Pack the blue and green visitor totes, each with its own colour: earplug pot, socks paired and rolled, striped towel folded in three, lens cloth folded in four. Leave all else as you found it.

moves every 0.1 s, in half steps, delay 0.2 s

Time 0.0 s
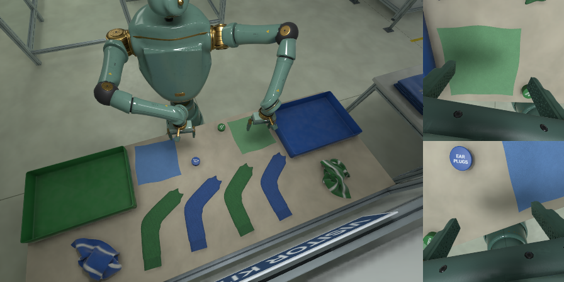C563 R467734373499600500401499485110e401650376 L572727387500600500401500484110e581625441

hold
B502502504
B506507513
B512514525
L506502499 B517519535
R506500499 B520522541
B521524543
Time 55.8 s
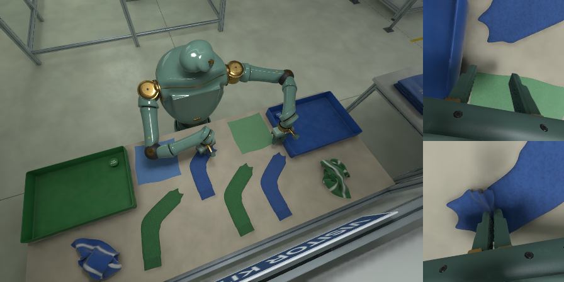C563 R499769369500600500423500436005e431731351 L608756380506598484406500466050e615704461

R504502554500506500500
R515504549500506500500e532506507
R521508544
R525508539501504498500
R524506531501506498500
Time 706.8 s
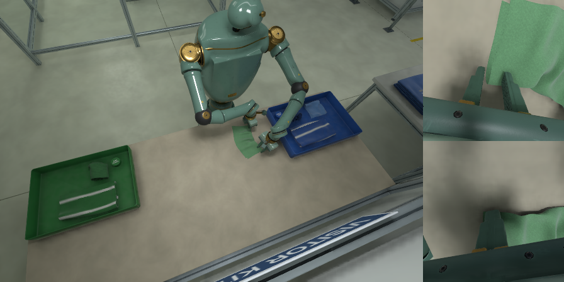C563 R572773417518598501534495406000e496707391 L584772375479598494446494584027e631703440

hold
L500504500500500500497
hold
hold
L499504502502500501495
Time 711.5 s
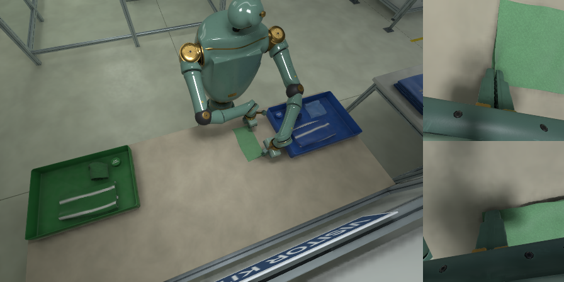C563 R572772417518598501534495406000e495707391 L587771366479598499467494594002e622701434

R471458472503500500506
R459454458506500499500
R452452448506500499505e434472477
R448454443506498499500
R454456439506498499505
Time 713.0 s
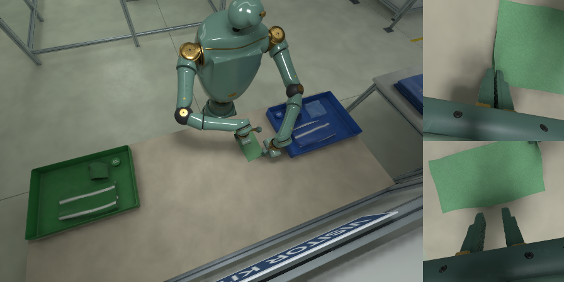C563 R554751378519597513534506406026e472691381 L587771366479598499467494594002e622701434

hold
hold
hold
R503504492
R511508483
R519516469
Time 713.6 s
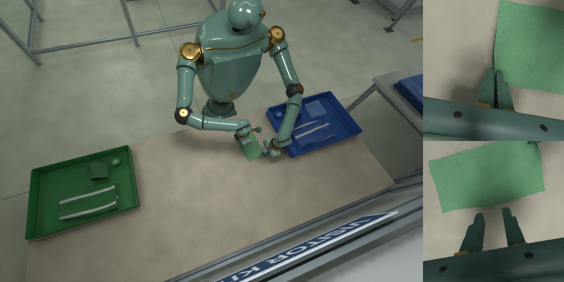C563 R554751378519597513534506406028e472691381 L587771366479598499467494594002e622701434

R524522458
R528524454
R529524452500500497500
R529526452
R529528456
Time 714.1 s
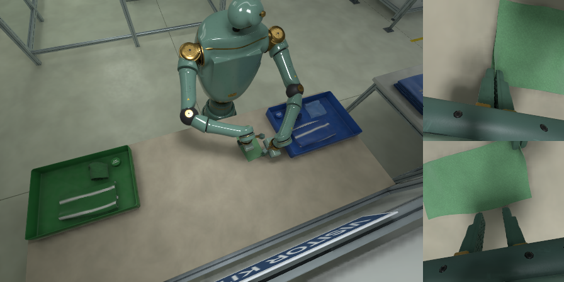C563 R559756370519597514535507406028e479694382 L587771366479598499467494594002e622701434

R527532465
R521534476
R517536485
R513534493
R511530496
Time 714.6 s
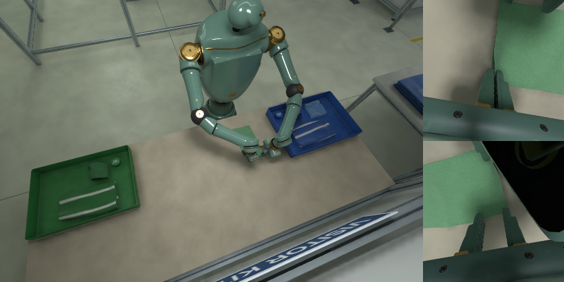C563 R566764360520597514535507406028e492697385 L587771366479598499467494594002e622701434

R504526498
R501522498500500500500
R500518500
R502512501
R500508500
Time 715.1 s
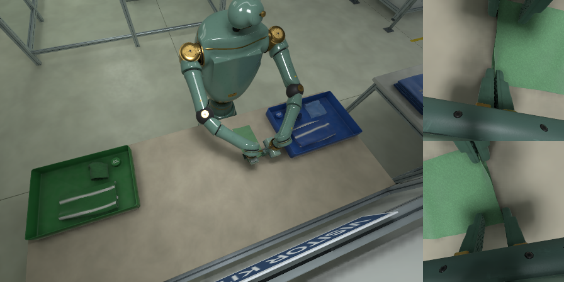C563 R568771358520597514535507406028e498701388 L587771366479598499467494594002e622701434

hold
hold
hold
R499504502500500500503
R500504500500500500497
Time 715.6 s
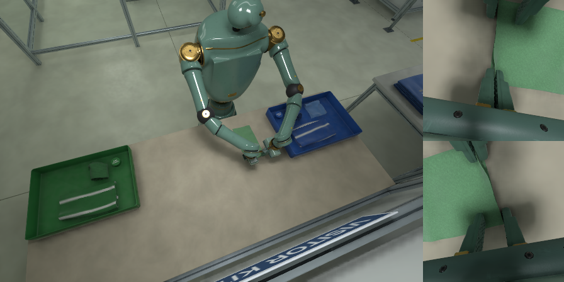C563 R568773359520597514535506406028e498701389 L587771366479598499467494594002e622701434

hold
R500504500500500500497
hold
hold
R500504503501500498497
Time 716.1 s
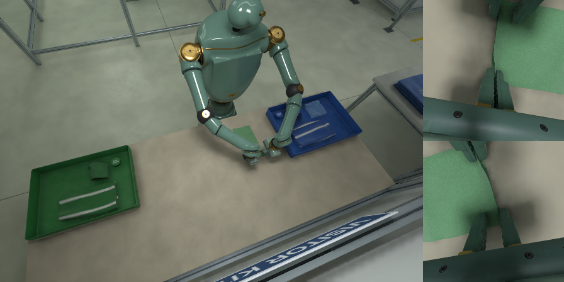C563 R568773358520597513535506406021e498701389 L587771366479598499467494594002e622701434

hold
R499504504502500501496
R498504506
R498504506500500500496
R498504506
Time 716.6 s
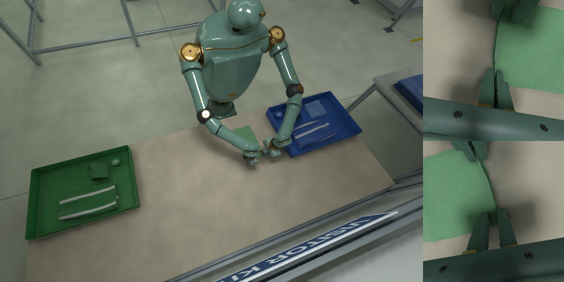C563 R568773358519597514535506406015e498701389 L587771366479598499467494594002e622701434

R498504506500500500497
R498504506
R498504506500500500497
R498504506
R498506506
